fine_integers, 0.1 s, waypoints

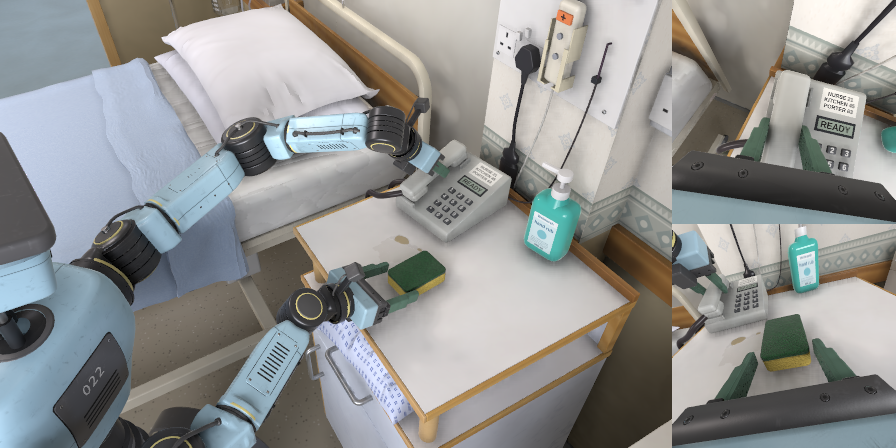R 501 355 26, 60 75 -29, 78 -62 0, 77. L 518 644 82, 39 54 -74, 82 -57 1, 40. Camera 643 -300 812, -26 68 -69, 95 30 -6
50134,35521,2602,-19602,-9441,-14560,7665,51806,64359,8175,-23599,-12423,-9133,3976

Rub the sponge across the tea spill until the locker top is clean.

50164,35534,2627,-19612,-9426,-14535,7665,51814,64375,8171,-23620,-12436,-9155,3401
